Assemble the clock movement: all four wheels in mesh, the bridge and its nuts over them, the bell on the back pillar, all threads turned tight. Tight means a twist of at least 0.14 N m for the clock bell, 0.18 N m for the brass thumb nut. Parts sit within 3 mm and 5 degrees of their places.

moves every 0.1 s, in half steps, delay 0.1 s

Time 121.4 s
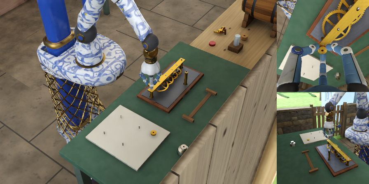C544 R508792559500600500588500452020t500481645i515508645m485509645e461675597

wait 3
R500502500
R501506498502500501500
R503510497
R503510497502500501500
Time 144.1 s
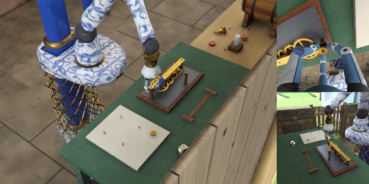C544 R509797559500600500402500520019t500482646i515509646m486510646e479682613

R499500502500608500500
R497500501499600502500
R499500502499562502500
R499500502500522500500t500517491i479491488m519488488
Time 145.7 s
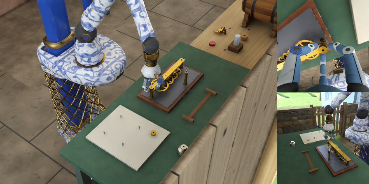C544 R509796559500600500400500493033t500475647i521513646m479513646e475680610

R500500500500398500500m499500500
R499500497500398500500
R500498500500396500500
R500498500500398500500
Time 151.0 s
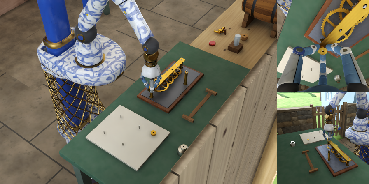C544 R509797559500600500577500436019t500482646i514509646m484509646e466677598

R498500499500608500500
R498500499500606500500
R497500501500608500500
R502500501501608498500i478488487m517487488
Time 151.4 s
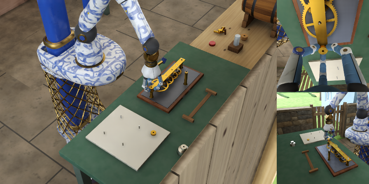C544 R508797559499600500506500400020t500482646i518510646m488508645e469677602

R504500500500476500500i476485486m512492492
Rm513496492
Rt500514493i479480487m516497491
Ri485478488m519500490
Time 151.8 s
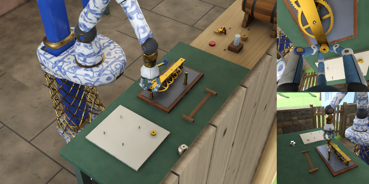C544 R507797559499600500506500400016t500484645i514517646m489499642e468677601

hold
R507500499500504500500i486476488
R507500499498524499500
R506500501499548497500t499515492i486476488m520501490
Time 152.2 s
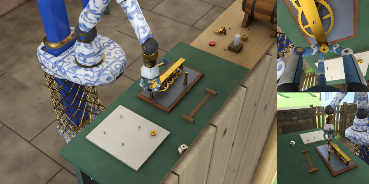C544 R507797559499600500502500400016t500484646i514516646m489499642e469677601

R506500501499576497500
R507500499498594499500
R508500497500604500500
R507502494500608500500t499516492i478481486m518499490
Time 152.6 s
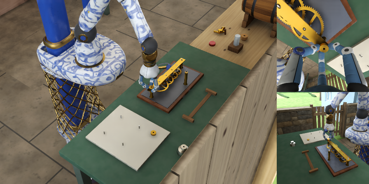C544 R507797560500600500445499417018t500483646i522510648m490502643e471678605

R505502493500606500500t499516492i474486486m518496489
R504500491498608499500t499515492i471493486m518493488
R500500489499608502500t499515492i470499487e528516530
R496502489499608502500t499514493i469505488m518492489e530520531
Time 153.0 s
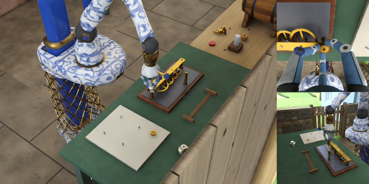C544 R509797560500600500402500482019t500484645i523498646m488505644e476681611

R492502492499606502500t499514493i473509491e527518529
R491500496499608502500e527520529
R489502500499608502500t499513493i477503491m524497488e528522530
R490502502500596500500t499513494m525500488e525520528
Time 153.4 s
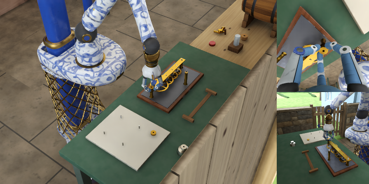C544 R510797558500600500419500559018t500484645i516507646m482498644e482685617

R492502503502558501500t498513494i480498491m526502487e514512517
R491502505t498512494i482496491m527503487
R491502505501502503500t498511494i482494491
Rt498511494m528504487
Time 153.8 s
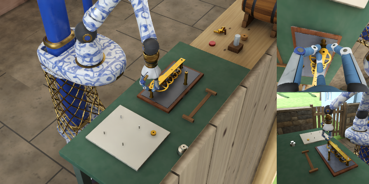C544 R509797558500600500445500584017t500485645i515510646m482497643e484687619

Rt498510494
R492500508t498507496i487496494m520499490
R494500508500494500500t500502499i496499498m506500498
R495498507500486500500t500500501i500501500m499501500
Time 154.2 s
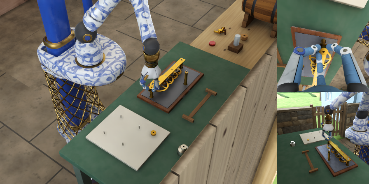C544 R509797558500600500445500584018t500484645i515509646m482496643e484687620

R498498506502468501500t500500499i501502500
R500498504502444501500t500500499i501502500m499503501
R501498503502420501500t500500499i502502500m499503501
R502498501500402500500t500496500i505503500m495507501
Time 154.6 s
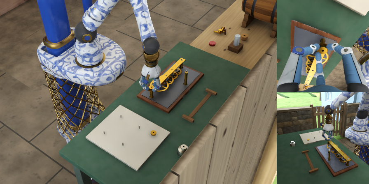C544 R509796559500600500422500563024t500481646i517511647m480497643e481684616

R504496502500396500500t500494500i505502500m497511502
R504496502500396500500i504501500m499511502
R502498501500396500500m500509502
R500500500500396500500m500505501
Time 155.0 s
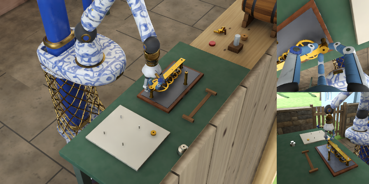C544 R510796559500600500400500491033t500475646i522513647m478508645e475680611

R500500500500396500500m500503501
R500498500502398501500
R500498500502398501500
R500500500500396500500m500501500
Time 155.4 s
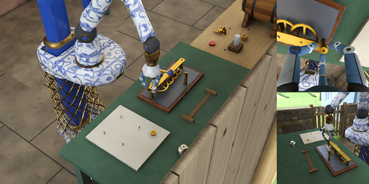C544 R510796559499600500436499423035t500474646i522513647m478512647e471678605

R500500500501398498500
R500500500501396498500
R498500499500396500500
R500498500500398500500
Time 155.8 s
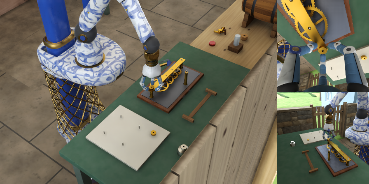C544 R510796559501600499509499400035t500474646i522513647m478513647e467677600

R500500500500398500500
R500500500500398500500
R500500500500396500500
R500500500500396500500
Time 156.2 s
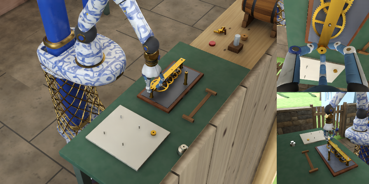C544 R510796559501600500577499436035t500474646i522513647m478513647e464676596

R500500500500398500500e494500489
R500498500499398502500
R498498499499396502500
R501500498500396500500
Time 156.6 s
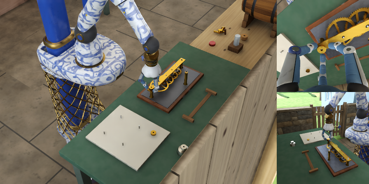C544 R510796559500600500600500508035t500474646i522513647m478513647e462676593

R500500500500396500500
R500500500500396500500
R500500500500398500500
R500500500500396500500
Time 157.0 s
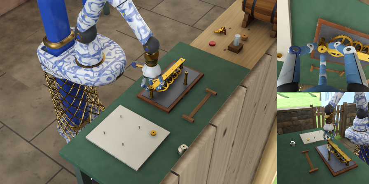C544 R509796559500600500565500576035t500474646i522513647m478513647e460676589

R500500500500398500500
R498500499500398500500
R498500499500398500500
R499502502500400500500
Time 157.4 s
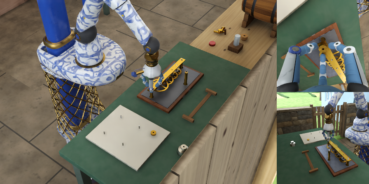C544 R509796559500600500492500600035t500474646i522513647m478513647e457676585

R500504500500420500500
R500504500500444500500
R500502500500472500500
R500500500500492500500
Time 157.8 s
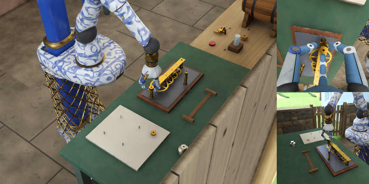C544 R509797559499600500443499582035t500474646i522513647m478513647e456677583

hold
hold
R497498501t500503500i497498500m503498500
R496498500500502500500t500504500i496497500m504498500
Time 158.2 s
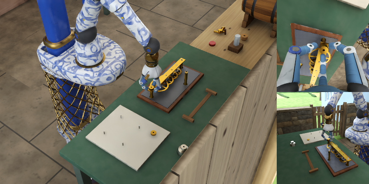C544 R509797559499600500441499581035t500475646i522513647m478513647e456677583

R498500499500504500500t500504500i496497500m504498500
R500500500500504500500t500504500i496497500m504497500
R500500500500506500500t500504500i496497500m504497500
R500500500500512500500t500504500i499500500m504497500
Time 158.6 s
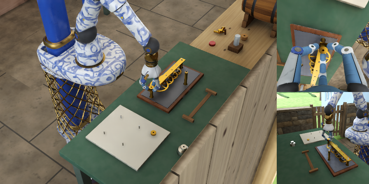C544 R509797559499600500444499583024t500480646i518510647m483509647e456677583

R500500500500526500500t500499500m505498500
R500500500500544500500t500509496i487493493m512493493
R500500500500570500500t500517491i476487486m521488486
R501500498500590500500t500519491i475486485m521486485
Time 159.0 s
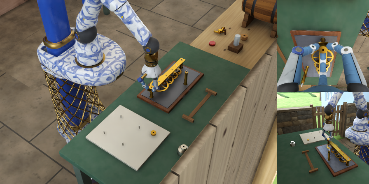C544 R509797559499600500467499594021t500481646i517509646m486509646e457677584

R500498500500602500500t500519490i475485484m522486485
R500498500500606500500t500521488i473483481m524484482
R500498500500610500500t500524486i471482478m527483479e516498524
R500498500500608500500t500525485i470481477m528483478
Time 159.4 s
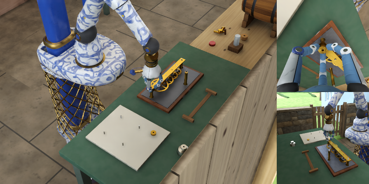C544 R509797559500600500552500585019t500482646i515510646m486508646e460676589

R500498500500608500500
R499498502500610500500
R501498503500610500500
R501498503500610500500i472479478m528482478
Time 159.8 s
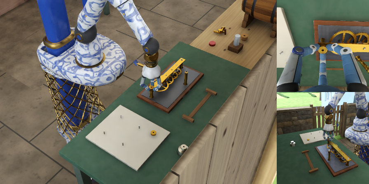C544 R509797558500600500598500520018t500482646i514510646m486508646e463676593

R501498503500610500500
R501498503500608500500
R501498503501588498500
R503498503501566498500
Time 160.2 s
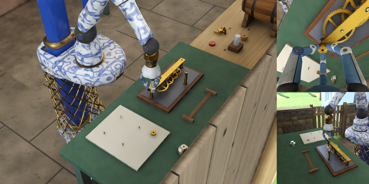C544 R509797558500600500585500447019t500481646i516507646m488510646e465677596

R503498503500558500500i471483478m526480478
R501498503500556500500i471485479m525477478
R501498503500556500500
R503498503500556500500i469489480m523474478
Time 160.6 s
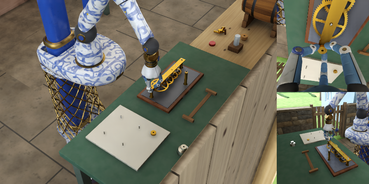C544 R509797558500600500559500420019t500481646i517503645m489512645e466677598

R505498504500554500500i468491480m522473478
R501498503500554500500t500525485i470494481m523471477
R499498502500554500500i472496483m522469477
R499498502501556498500i471498483m520466476
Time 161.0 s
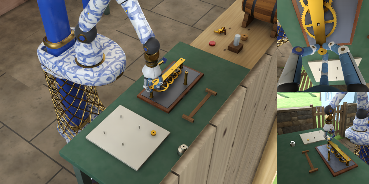C544 R510797559500600500517500401017t500483645i513499644m490516645e469677600

R497498501500556500500i473500485m520464476e511502516
R495498502500554500500t501524486i475503486m519462475
R495498502500546500500t501524486i475506487m517461475
R493498501500536500500t501524486i476508489m516459475
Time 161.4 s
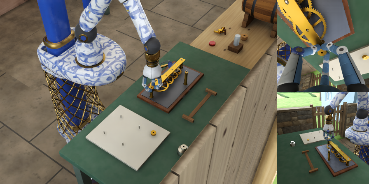C544 R511797559500600499478499403013t500486644i509496642m492518645e471678603

R490496502502534501500t501523486i478511490
R490496502502534501500
R490498502502532501500t501521486i477512490m514458475
R489498506500532500500
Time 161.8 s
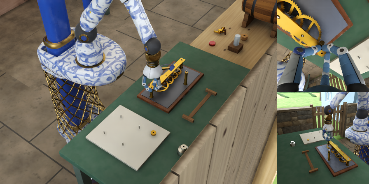C544 R511797558501600500454500411010t500487643i508500642m499518642e472679604

R487498505499532502500t500519489i478492483m516474482
R482500507501532503500t500516491i479491483m510480489
R483498508502532501500i479493484
R485498504502532501500t500517491
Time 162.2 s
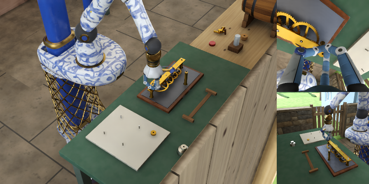C544 R512797558501600499433500425004t500491642i507494640m509507636e473679606

R485500504501532503500t500518490i477497485m506484491
R485500504501534503500t500519489m507484491
R485500504502532501500t500520488i474497484m507484490
R487500505502532501500t500521488i473497483m507484490
